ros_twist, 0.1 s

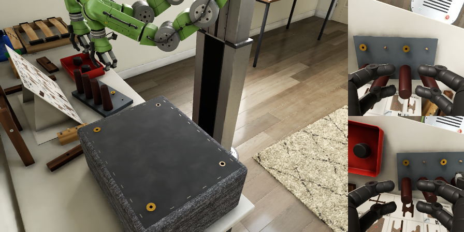R 464 -312 211, 0 0 -100, -25 97 0, 30, tips 18 -23 131, 18 23 130, -18 23 131, -18 -23 131. L 430 -176 174, 0 0 -100, -25 97 0, 31, tips 18 24 131, 18 -23 131, -18 -23 131, -18 23 131. Base. Camera 769 845 744, -44 -63 -64, -82 58 0

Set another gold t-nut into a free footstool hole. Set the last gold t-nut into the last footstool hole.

right_twist: {linear: {x: 0.005, y: 0.004, z: -0.009}, angular: {x: 0.00, y: 0.00, z: 0.00}}
right_gripper: {position: 0.030}
right_thumb: {thumb_x: 0.000, thumb_y: 0.000, thumb_z: 0.000}
right_index: {index_x: 0.000, index_y: 0.000, index_z: 0.000}
right_middle: {middle_x: 0.000, middle_y: 0.000, middle_z: 0.000}
right_ring: {ring_x: 0.000, ring_y: 0.000, ring_z: 0.000}
left_twist: {linear: {x: 0.005, y: 0.003, z: -0.010}, angular: {x: 0.00, y: 0.00, z: 0.00}}
left_gripper: {position: 0.030}
left_thumb: {thumb_x: 0.000, thumb_y: 0.000, thumb_z: 0.000}
left_index: {index_x: 0.000, index_y: 0.000, index_z: 0.000}
left_middle: {middle_x: 0.000, middle_y: 0.000, middle_z: 0.000}
left_ring: {ring_x: 0.000, ring_y: 0.000, ring_z: 0.000}
cmd_vel: {linear: {x: 0.000, y: 0.000}, angular: {z: 0.00}}
